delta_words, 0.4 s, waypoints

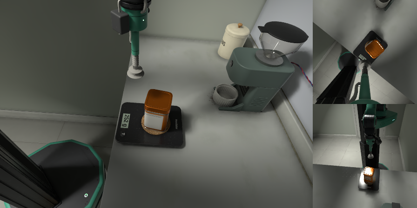R -31 322 379, 0 100 0, 68 0 -73, 40. Camera 548, 6 76 65, 100 -7 0

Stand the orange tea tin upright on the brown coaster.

R left 2 up 1
